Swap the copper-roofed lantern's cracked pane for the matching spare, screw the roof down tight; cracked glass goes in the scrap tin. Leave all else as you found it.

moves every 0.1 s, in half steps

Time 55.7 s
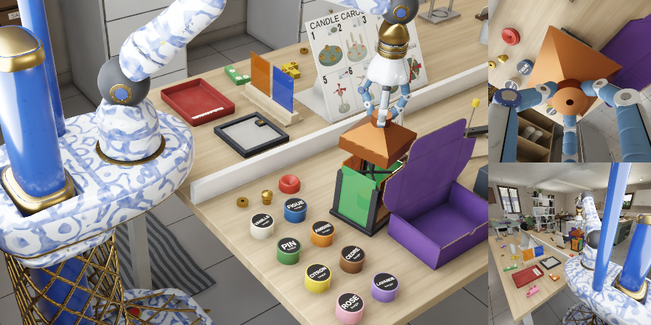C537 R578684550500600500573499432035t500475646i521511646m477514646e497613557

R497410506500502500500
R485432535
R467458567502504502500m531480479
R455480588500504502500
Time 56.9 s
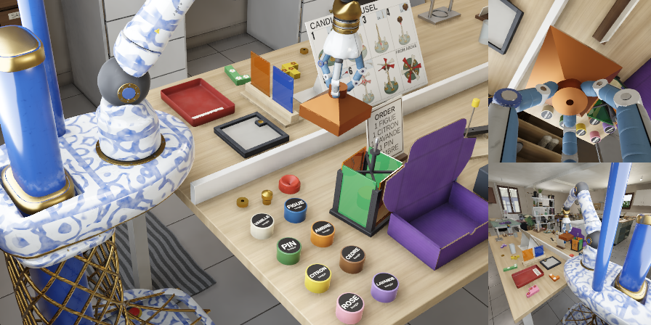C537 R559694588500600500567500426035t500475646i521512646m477514646e484604571

R498602504500504500500i468485480m531480479e530522503
R500606500
R498604498500502498500
R498604498500504498500
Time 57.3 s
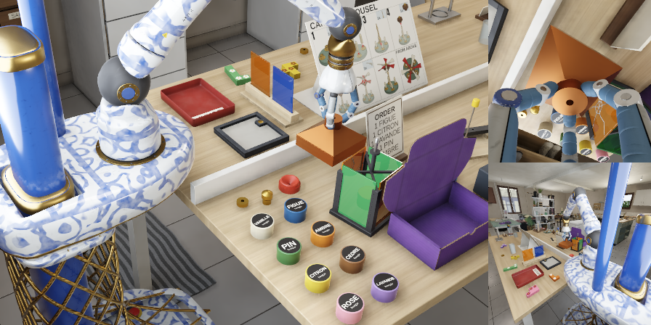C537 R559717588500600500565500424035t500475646i521512646m476514646e491610573

R498600498
R500590500500504500500
R500572500
R498548500
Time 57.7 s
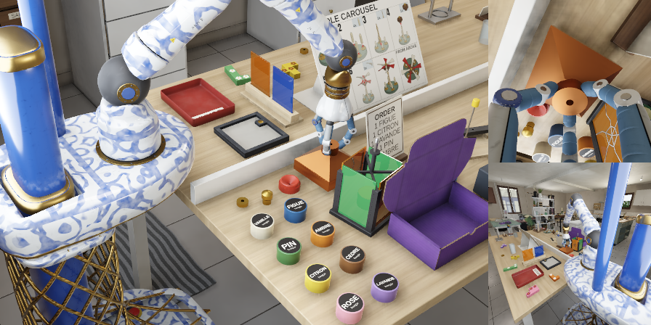C537 R559735588499600499563500423035t500475646i521512646m476514646e499618576

R498528498
R500512498
hold
R500498500
hold
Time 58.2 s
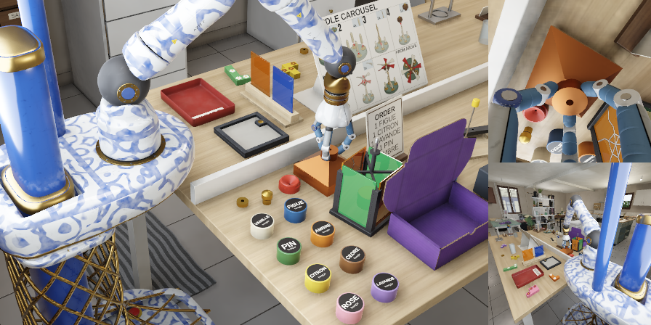C537 R559738588500600499563500423035t500475646i521512646m476514646e501620576

R500500500t500519492i475488486m525484486
Rt500507498i491496497m509494497
R500500500t500499500i501500500m500500501
R500502500t500499500i501501500m499501500
Rt500499500i501501500m499501500
Rt500498499i501501499m499501499
R500496500t500495500i505503500m497502500
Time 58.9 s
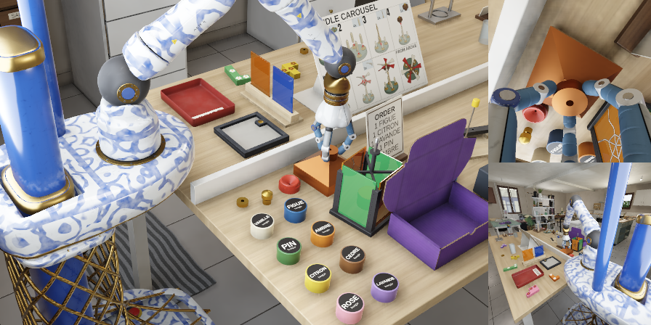C537 R559738588500600500563500423041t500472646i523513646m474515647e501620576

R500472500t500495500i505503500m496502500
R500444498m498501500
R504424484500496500500
R511414469500494500500
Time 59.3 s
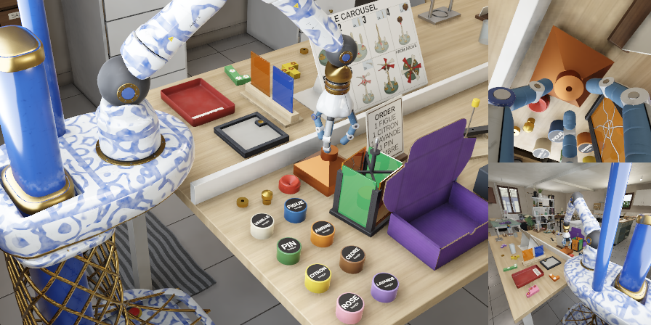C537 R559728587500600500564500423050t500467646i528516646m471517647e497615575

R519414450500494500500
R524422436500494502500
R525426428500492502500
R525426428500492500500
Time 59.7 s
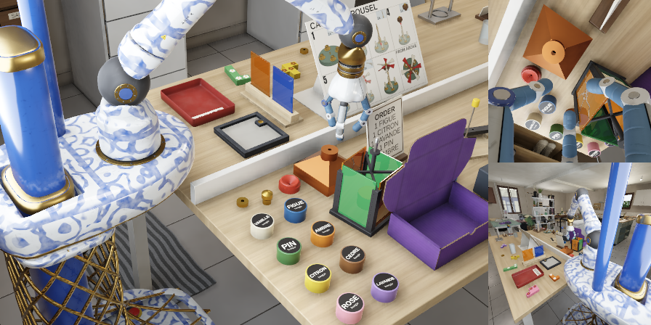C537 R564711574500600500568500427050t500467646i528516646m471517647e493610567

R525426428500494500500
R525430432500494500500
R521456446500494502500
R514484463500494500500
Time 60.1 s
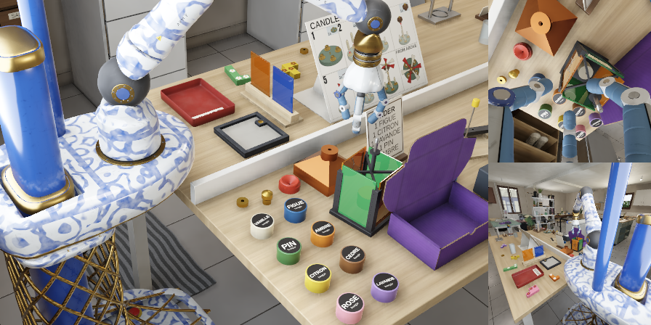C537 R568697560500600501572500430050t500467646i528516646m471517647e492608561

R508498483
R501500494498500500500
R500500500
hold
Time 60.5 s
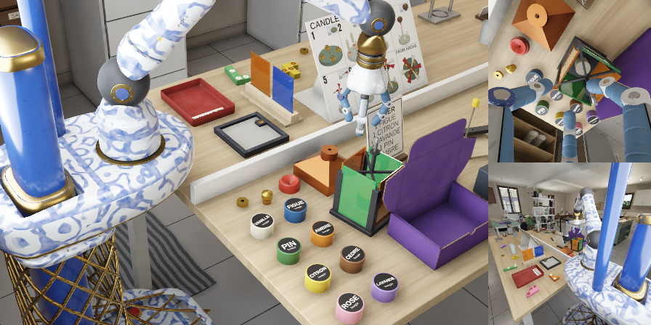C537 R569697558500600500572500431050t500467646i528516646m471517647e492609560

R500502500t500502500i498499500m502499500
R498520500t500504500i496498500m504497500
R500542500m504497500
R500564498t500504500i496498500m504497500
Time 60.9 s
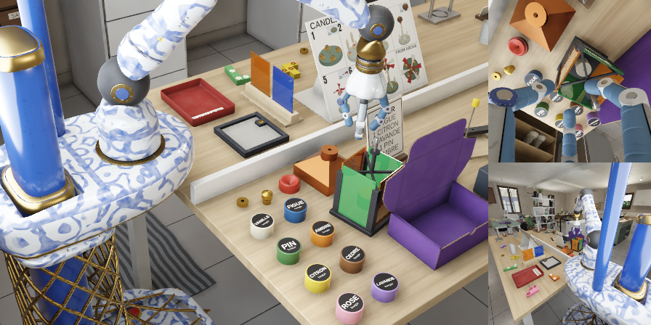C537 R569701558500600500572500431043t500471646i525515646m474515647e494610560

R500578498t500504500i496498500m505498500
R500576500t500504500i496498500m505498500
R498568500t500504500i496498500m505498500
R496552502t500504500i496497500m504497500
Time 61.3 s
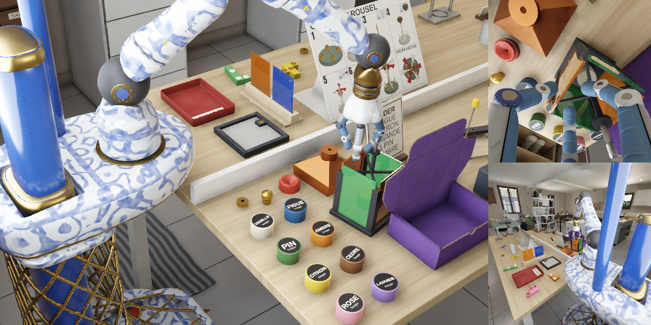C537 R569717558500600500572500431033t500476646i521513646m479512647e499615561

R496534502t500504500i496497500m504497500
R498516502t500504500i496497500m504497500
R500504502t500504500i496498500m505497500
Rt500504500i496498500m505498500
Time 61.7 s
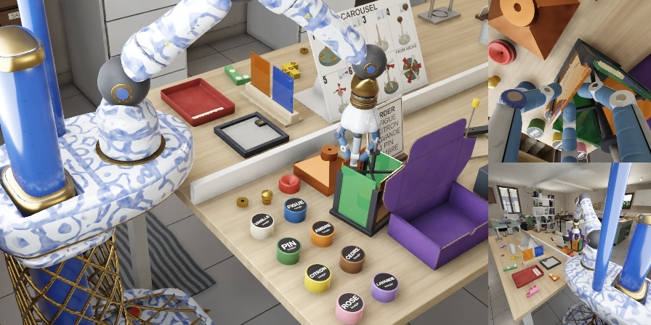C537 R569722558500600500572500431022t500481646i516509646m484509647e500616561

Rt500504500i496498500m505497500
Rt500504501i496498500m505497500
Rt500504501i496497500m505497500
Rt500505500i496497500m505497500
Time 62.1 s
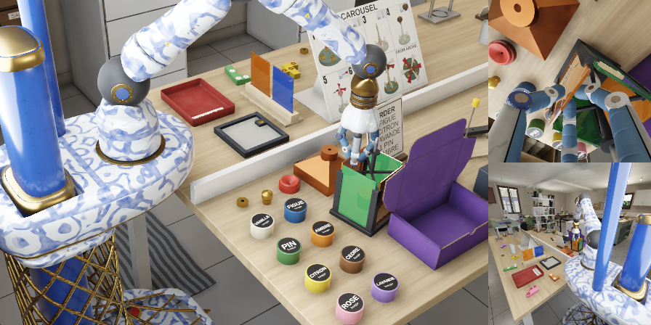C537 R569722558500600500572500431011t500486647i512507647m490506647e500616561

Rt500506500i496497500m505497500
Rt500504500i495498500m501499499
Rt500500499i495497500
Ri495496499
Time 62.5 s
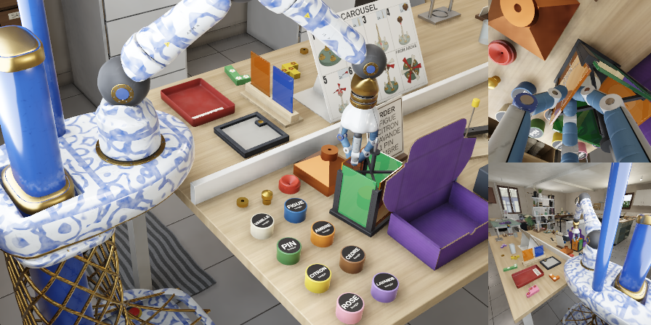C537 R569722558500600500572500431005t500488648i508506648m492506647e500616561

Rt500511495i490493493m512492493
Rt500524487i478486481m526485481
Rt500532479i468481468m535480468
Rt500532478i467480467m534479466
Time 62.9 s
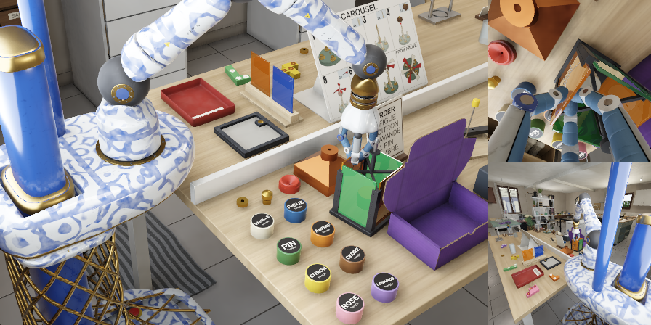C537 R569722558500600500572500431000t500491646i505505646m495505645e500616561

Rt500530478i467480466
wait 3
Rt500529479
hold
R500494500
R500478500
R500456500
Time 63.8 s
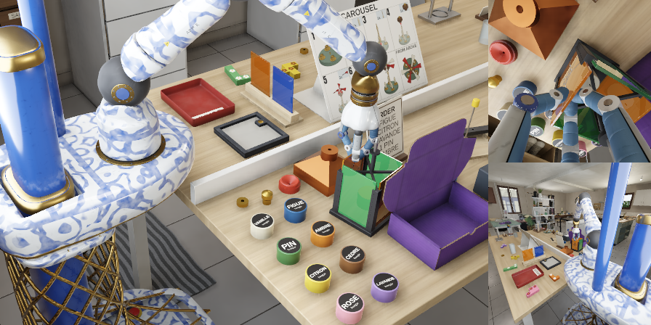C537 R569719558500600500572500431000t500491646i505505646m496505645e500616561

R500432498e477476490
R500414498
R500408500
R502408500
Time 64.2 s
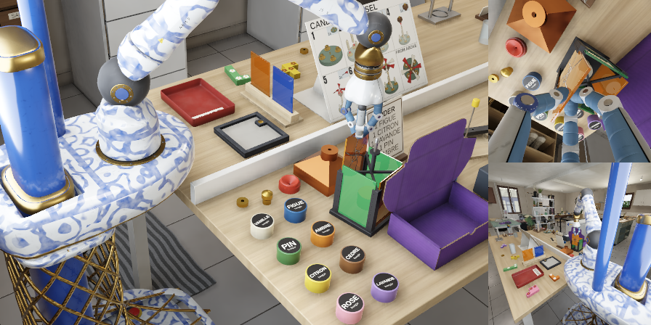C537 R569701558500600500572500431000t500491646i505505646m496505645e494610560

R502408500
R498410504500494502500
R484422519502478502500
R470446537504460502500
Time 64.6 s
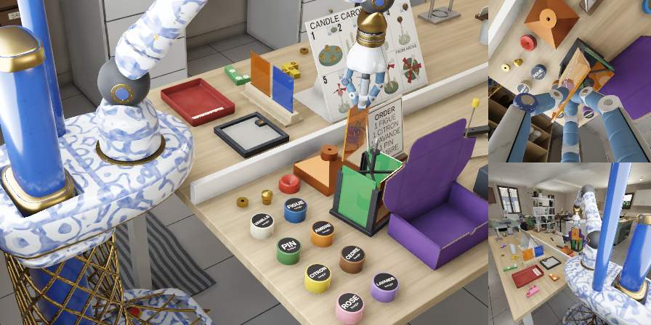C537 R567684561500600501580501439000t500491646i505505646m496505645e488606560

R450482558504450502500
R434510576506448503500
R426520583506446503500
R428520582508446503500
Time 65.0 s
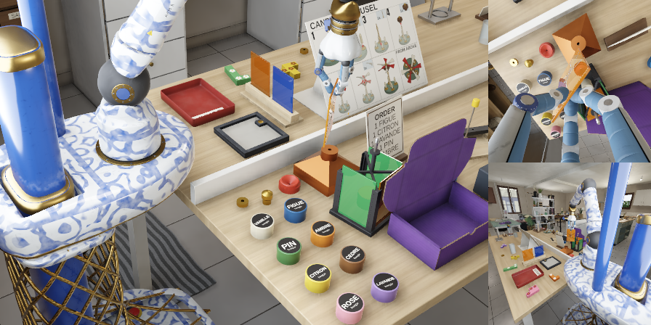C537 R553685577498600504597503475000t500491646i505505646m496505645e479600562

R428520582508446503500
R428520584508446503500
R428520586508446501500
R428520584510446501500
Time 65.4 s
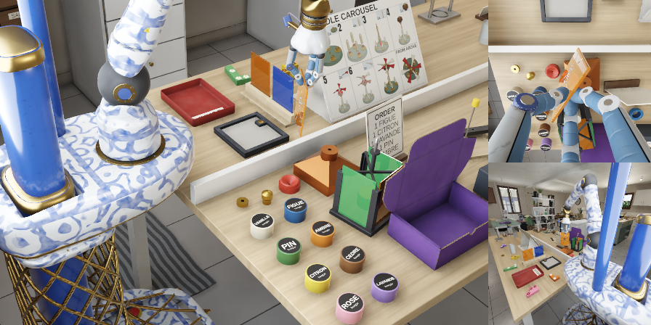C537 R538690595495600508599504515000t500491646i505505646m496505645e471596564

R428520584510444501500
R428520582510446501500
R428520584510446499500
R428520584512446497500
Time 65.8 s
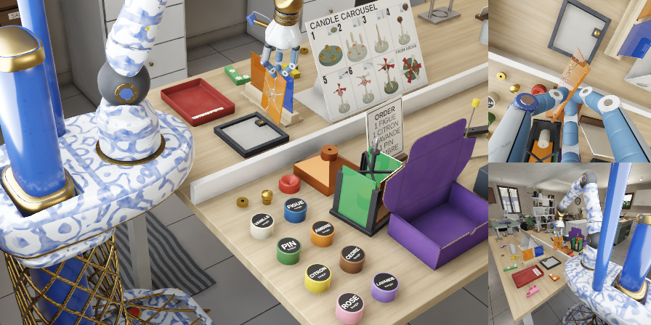C537 R522695612492599512585500553000t500491646i505505646m496505645e467595566

R428520584512446497500
R428520582512446497500
R428520584512446497500
R428520584512446497500
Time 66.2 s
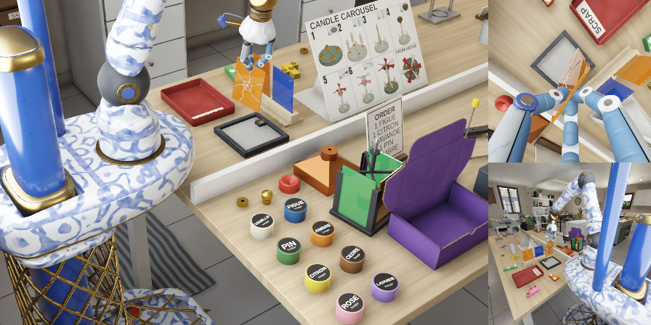C537 R506700630489598516557493582000t500491646i505505646m496505645e466595570

R430520582513448495500
R430520582513448493500
R428520582515448493500e520514524
R428520584515446493500
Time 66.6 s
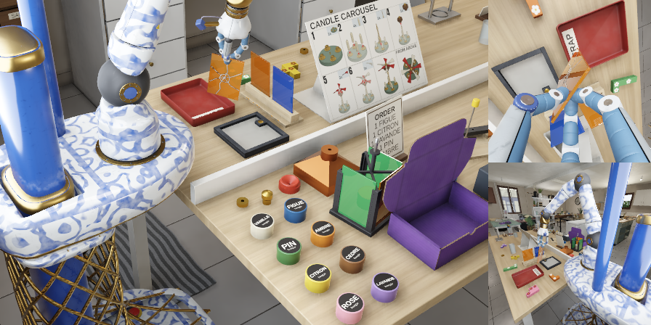C537 R491704648486597520521483596000t500491646i505505646m496505645e468597575

R430520582515448493500
R428520584515448493500
R428520584515448491500
R428520582517448492500
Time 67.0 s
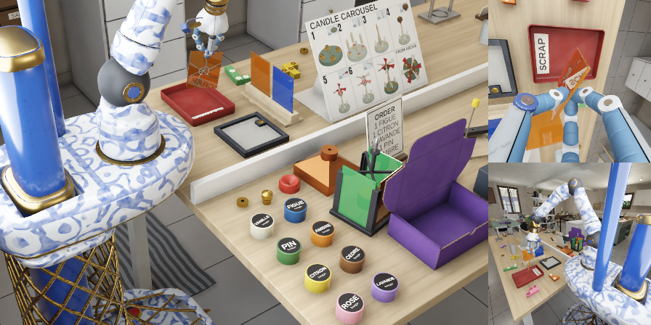C537 R475709666484596524482473595000t500491646i505505646m496505645e473602584

R428522584517448492500
R434524576517452492500
R453530554515460491500
R475530530511470493500
